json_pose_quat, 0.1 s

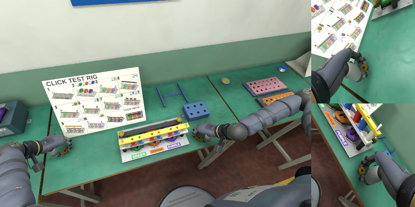R 392 -69 15, 0 0 -100, 87 50 0, 19, tips 15 29 124, 24 64 125, 6 63 125, -10 40 62, -21 40 56. L 511 585 15, 0 0 -100, -64 77 0, 19, tips 15 -29 124, 24 -62 125, 7 -63 125, -10 -40 62, -22 -39 56. Base. Camera 149 280 742, 57 -21 -79, -29 -96 5
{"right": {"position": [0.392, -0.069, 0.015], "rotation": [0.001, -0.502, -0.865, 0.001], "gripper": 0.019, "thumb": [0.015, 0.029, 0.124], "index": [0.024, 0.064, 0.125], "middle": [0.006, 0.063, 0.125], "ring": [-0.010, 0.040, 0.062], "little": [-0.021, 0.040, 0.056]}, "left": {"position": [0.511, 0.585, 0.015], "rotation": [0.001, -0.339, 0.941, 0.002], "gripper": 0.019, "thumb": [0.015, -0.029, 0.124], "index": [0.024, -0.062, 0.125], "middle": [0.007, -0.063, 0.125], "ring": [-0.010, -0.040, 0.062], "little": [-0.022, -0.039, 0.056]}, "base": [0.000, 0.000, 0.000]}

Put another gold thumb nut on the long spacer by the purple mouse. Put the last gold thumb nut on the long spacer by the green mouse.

{"right": {"position": [0.392, -0.069, 0.033], "rotation": [0.001, -0.495, -0.869, 0.001], "gripper": 0.004, "thumb": [0.017, 0.047, 0.119], "index": [0.022, 0.054, 0.122], "middle": [0.006, 0.054, 0.121], "ring": [-0.010, 0.040, 0.059], "little": [-0.020, 0.040, 0.055]}, "left": {"position": [0.508, 0.574, 0.030], "rotation": [0.002, -0.339, 0.941, 0.002], "gripper": 0.004, "thumb": [0.017, -0.048, 0.118], "index": [0.022, -0.052, 0.122], "middle": [0.006, -0.052, 0.121], "ring": [-0.010, -0.040, 0.060], "little": [-0.021, -0.040, 0.055]}}
